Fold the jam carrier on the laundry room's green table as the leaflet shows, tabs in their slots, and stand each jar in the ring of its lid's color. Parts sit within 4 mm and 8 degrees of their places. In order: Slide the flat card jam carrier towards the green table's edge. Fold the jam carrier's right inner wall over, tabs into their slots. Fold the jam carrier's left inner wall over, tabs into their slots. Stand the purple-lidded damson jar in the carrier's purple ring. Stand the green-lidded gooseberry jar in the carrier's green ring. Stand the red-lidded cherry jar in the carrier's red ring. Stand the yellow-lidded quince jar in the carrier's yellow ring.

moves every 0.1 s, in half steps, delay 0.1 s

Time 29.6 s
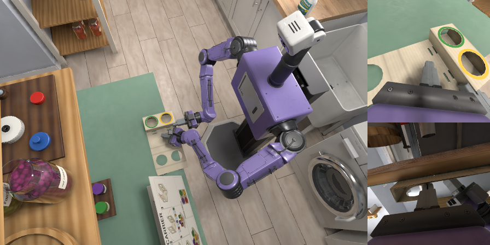C568 R491808373404499471529500404002e541775466 L477812356427564525533500594000e550731280

R502494494
R501496496
R501502498
R500506500
R500508500
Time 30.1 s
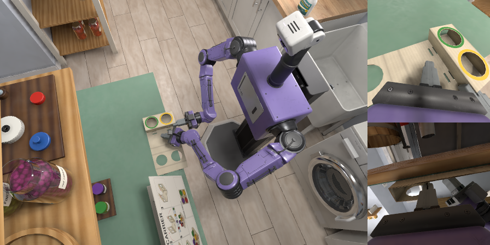C568 R491808372404499471529499404002e540775466 L477812356427564525533500595000e550731280

R500508500
hold
hold
R500504500503498499510
R501502503
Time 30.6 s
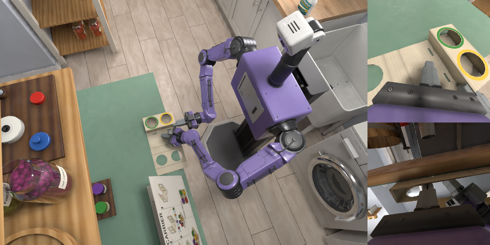C568 R491809372404500471529500404012e540775465 L477812356427564525533500595000e550731280

R505498504
R512498507500500500500
R528500510
R542502513
R546502514
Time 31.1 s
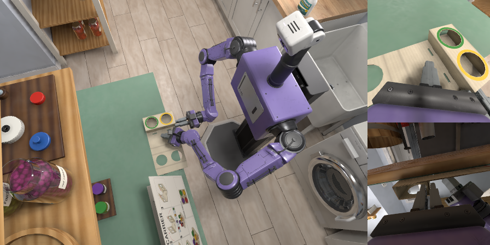C568 R497809375405500470530500405012e542775467 L477812356427564525533500594000e550731280

R540500512e523506513
R524500509
R509500503
hold
hold
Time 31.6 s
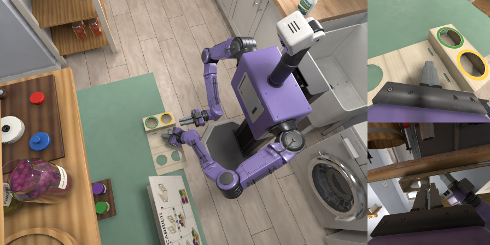C568 R501809376405500470530500405012e545776469 L477812356427564525533500594000e550731280

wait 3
R501494504486498491500 L508486501
R503484510470494483503 L522466499501498498500
R502472513448492468500 L548450485504494501500
R498466512433490456492e477456545 L577452469509488505511
R489466507425490449500e475450544 L592468452522470515500
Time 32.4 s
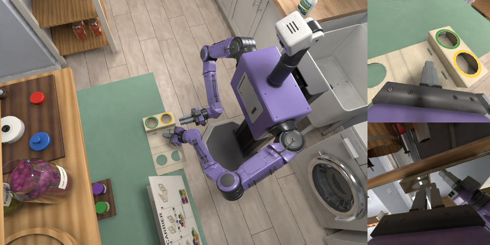C568 R501805378406506466531476408015e542771475 L482806354427564524531499595000e553727274

R479472499424492445495e475450540 L593486444534454523524
R472478494426496441500e474452531 L584498443544444531500
R469482491426498439500e477454528 L575502444547442534514
R469484491427502437500e480458525 L573504446548442539500
R471486492430506436500e485460524 L572508443546444542500
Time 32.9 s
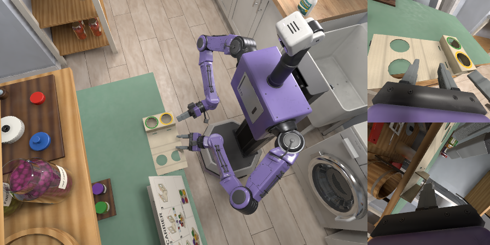C568 R496800377414522454511420442000e537760482 L501804342410543509498475597050e569743265

R471488492433508433500e488464521 L577510441547446547500
R472488490435510432500e489466519 L577514434546450549500
R470490489437514428500e490470516 L579524429544452550500
R470490489439518427500e491472514 L572534424537458550500
R469490491444522426500e490476509 L540544436527470537500
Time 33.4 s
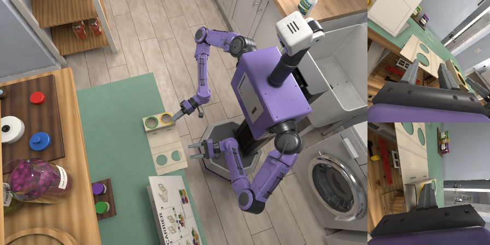C568 R489797375426538445460409491000e534753486 L518807327403511481478439576050e581760267

R469490491446524425500e490478505 L504546455515484523500
R467490490449528424500e487482502 L484534475507492511500
R465490490451530423500e484484496 L483520488
R462490488456534422500e480488491
R460494488460536422500e478492484
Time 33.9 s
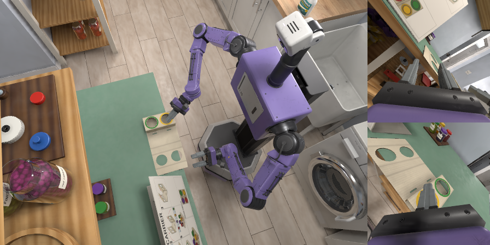C568 R482795373441553439420451535000e531749486 L519814319404499471480429567050e582764270

R456508486466536428500
R454524486473532439500 L500502500
R467538490485522460500 L500502500
R482540496
R497534501
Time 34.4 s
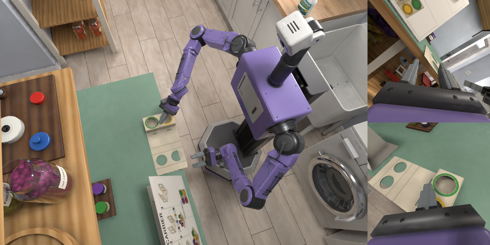C568 R472800370454564439420500560000e527751481 L518815319404500470479429567050e582764270

R501526503
R502514501
hold
hold
hold
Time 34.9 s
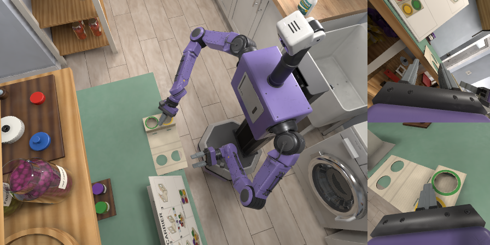C568 R472802370453564439420500560000e528752481 L519814319404500470480429567050e582764270

hold
L486500497
L473500492
L456500486
L449500483501500498496
L454496487
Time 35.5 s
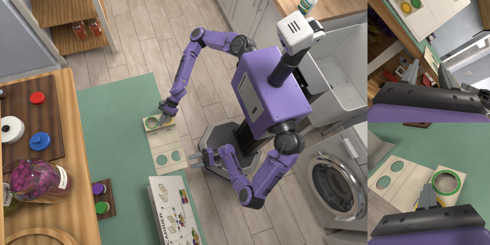C568 R472802370453564439420500560000e528752481 L514814318404499470480429568049e579762270

L465490491500500500488
L480474497
L489454502498500499491
L494436511
L493426519500502500493e505480481
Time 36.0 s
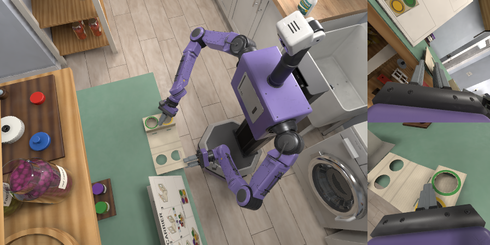C568 R472802370453564439420500560000e528752481 L508807317404500470479430568025e577758268

L490426526
L488428532500500500482
L488442532
L490460526
L493478514
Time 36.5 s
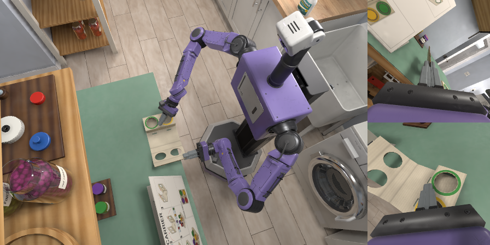C568 R472802370453564439420500560000e528752481 L506794323404501471479430568002e575755267

hold
hold
hold
L497490509488500498500
L492478521475500493500
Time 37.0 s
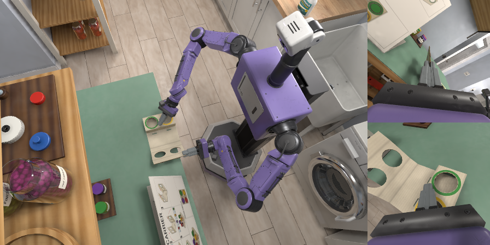C568 R472802370453564439420500560000e528752481 L505792325404501471479431569002e575755267

L486464538454500487500
L483458553437500481500
L479456565423498478500
L477462568419498477500
L478472566417500476500e469522550
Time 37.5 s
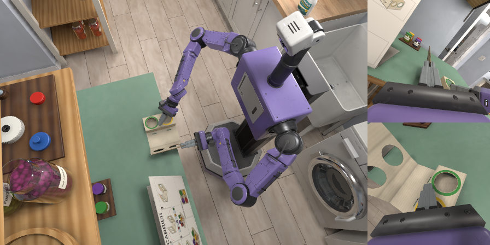C568 R472802370453564439420500560000e528752481 L501783338404501471471481594002e568757274

L479480563417500476500
L481490553417500476500
L484494543415500476500
L487500536415500476500
L488502534415498476500
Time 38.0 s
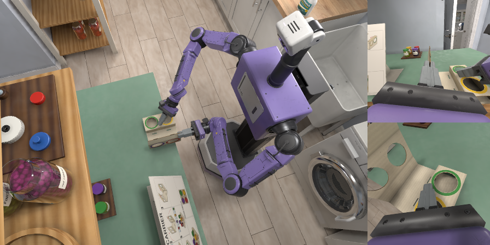C568 R472802370453564439420500560000e528752481 L498781348404500471473540588002e562760284

L488506532415498476500
L490510528415498476500
L491512524416498474500
L492512523416498474500
L492514521416498474500
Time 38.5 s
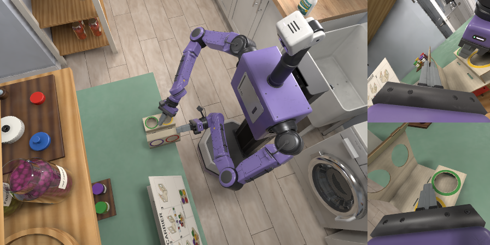C568 R472802370453564439420500560000e528752481 L496783355404499471486589544002e559761291

L491516518416498474500e494508523
L491520520416498474500e495510526
L490522522416498474500
L489526524418498474500
L490530522418498474500
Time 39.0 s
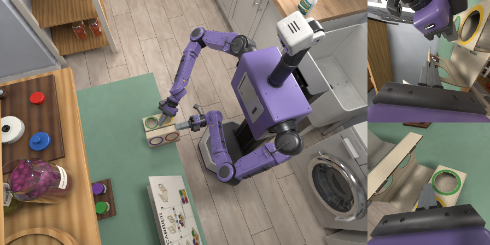C568 R472802370453564439420500560000e528752481 L495787360404500471505598481002e557762296

L491536520418498474500
L492540516416498474500
L493546514416496474500e499512532
L493550512418496474500e501514532
L494550511420496475500e503514533
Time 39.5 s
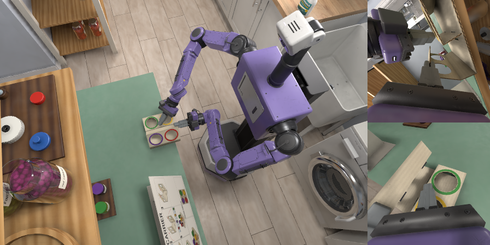C568 R472802370453564439420500560000e528752481 L493796365404500471523559422002e556764304

R500510500 L494548511422498476500
L494544511427498478500
L495542509435498481500
L495538507448500485500
L496534505459500489500
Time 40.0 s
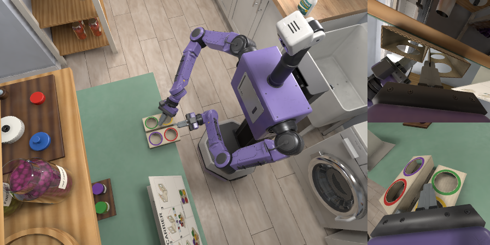C568 R472802370453564439420500560000e528752481 L492805367404500471529513405002e556765310

L497528503474500495500
L498524499486500497500
L498516499494500500500
L499508497
hold
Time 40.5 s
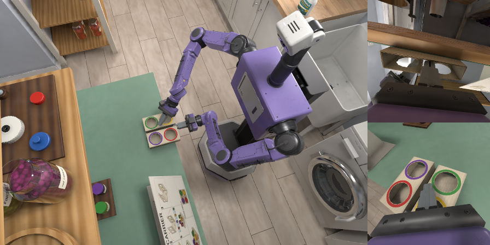C568 R472802370453564439420500560000e528752481 L492810368404500471529500404002e556766313

hold
L498502499
L498504499
hold
hold
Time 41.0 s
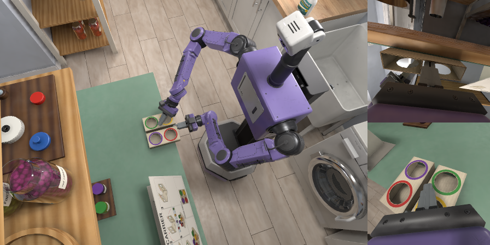C568 R472802370453564439420500560000e528752481 L492810368404500471529500404002e556766313

L497498501
L497496503
hold
hold
L498502499
L498504499
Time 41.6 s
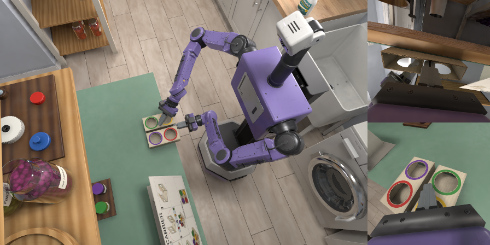C568 R472802370453564439420500560000e528752481 L492809368404500471529500404002e556766313

L498508499
L498508499
L498506499
hold
hold
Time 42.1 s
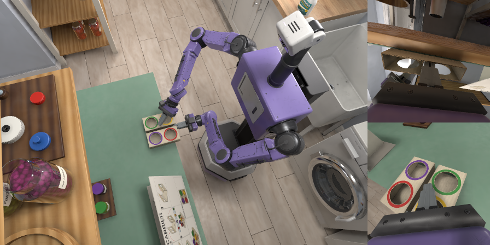C568 R473802370453564439420500560000e528752481 L492810368404500471529500404002e556767314

R499496502
R499482502 L498502499
R500464500 L496500499
R501456498 L492500497
R500466500 L481500493e501500496
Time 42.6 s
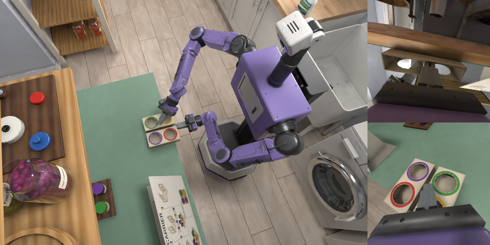C568 R473796370454564439420500560000e527749482 L491810368404499471529500404002e556767314

R500480500 L467500490e499498496
R500492500 L454500486e497496497
L445500482
L443500481
L449502483
